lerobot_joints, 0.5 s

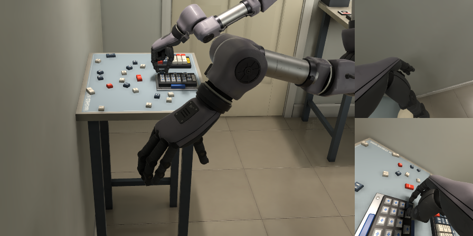R joints -36 12 103 -23 -41 57, 251 -381 44, 0 0 -100, 83 -56 0, 6, tips 15 31 124, 22 60 126, 5 45 63, -12 43 56, -28 40 51. L joints 1 25 109 21 -71 8, 487 386 214, 0 0 -100, -100 0 0, 96, tips 15 12 123, 26 -105 124, 5 -106 125, -16 -106 122, -40 -102 103. Torso joints 627. Base. Camera 724 992 700, -32 -80 -51, -94 35 4
{"right_j1.pos": -35.7, "right_j2.pos": 11.6, "right_j3.pos": 102.6, "right_j4.pos": -22.8, "right_j5.pos": -40.6, "right_j6.pos": 56.9, "right_grip.pos": 7, "right_thumb_x.pos": 15.0, "right_thumb_y.pos": 31.0, "right_thumb_z.pos": 124.4, "right_index_x.pos": 21.6, "right_index_y.pos": 60.0, "right_index_z.pos": 126.2, "right_middle_x.pos": 5.0, "right_middle_y.pos": 44.6, "right_middle_z.pos": 63.1, "right_ring_x.pos": -11.8, "right_ring_y.pos": 43.1, "right_ring_z.pos": 55.6, "right_little_x.pos": -27.8, "right_little_y.pos": 40.3, "right_little_z.pos": 51.0, "left_j1.pos": 0.6, "left_j2.pos": 25.0, "left_j3.pos": 108.5, "left_j4.pos": 21.1, "left_j5.pos": -70.7, "left_j6.pos": 8.2, "left_grip.pos": 100, "left_thumb_x.pos": 15.0, "left_thumb_y.pos": 12.0, "left_thumb_z.pos": 123.1, "left_index_x.pos": 25.9, "left_index_y.pos": -105.4, "left_index_z.pos": 124.4, "left_middle_x.pos": 5.0, "left_middle_y.pos": -106.2, "left_middle_z.pos": 125.3, "left_ring_x.pos": -16.1, "left_ring_y.pos": -106.3, "left_ring_z.pos": 121.7, "left_little_x.pos": -39.7, "left_little_y.pos": -102.0, "left_little_z.pos": 103.2, "t1.pos": 627.0, "forward.pos": 0.0, "left.pos": 0.0, "turn_left.pos": 0.0}

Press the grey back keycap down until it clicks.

{"right_j1.pos": -36.8, "right_j2.pos": 12.3, "right_j3.pos": 103.8, "right_j4.pos": -25.7, "right_j5.pos": -39.2, "right_j6.pos": 60.1, "right_grip.pos": 22, "right_thumb_x.pos": 15.3, "right_thumb_y.pos": 20.9, "right_thumb_z.pos": 124.3, "right_index_x.pos": 22.7, "right_index_y.pos": 70.0, "right_index_z.pos": 126.1, "right_middle_x.pos": 5.0, "right_middle_y.pos": 44.6, "right_middle_z.pos": 69.1, "right_ring_x.pos": -11.7, "right_ring_y.pos": 39.7, "right_ring_z.pos": 63.3, "right_little_x.pos": -27.8, "right_little_y.pos": 39.3, "right_little_z.pos": 55.0, "left_j1.pos": 0.6, "left_j2.pos": 25.0, "left_j3.pos": 108.5, "left_j4.pos": 21.1, "left_j5.pos": -70.7, "left_j6.pos": 8.2, "left_grip.pos": 100, "left_thumb_x.pos": 15.0, "left_thumb_y.pos": 12.0, "left_thumb_z.pos": 123.1, "left_index_x.pos": 25.9, "left_index_y.pos": -105.4, "left_index_z.pos": 124.4, "left_middle_x.pos": 5.0, "left_middle_y.pos": -106.2, "left_middle_z.pos": 125.3, "left_ring_x.pos": -16.1, "left_ring_y.pos": -106.3, "left_ring_z.pos": 121.7, "left_little_x.pos": -39.7, "left_little_y.pos": -102.0, "left_little_z.pos": 103.2, "t1.pos": 627.0, "forward.pos": -0.1, "left.pos": -0.1, "turn_left.pos": 0.0}
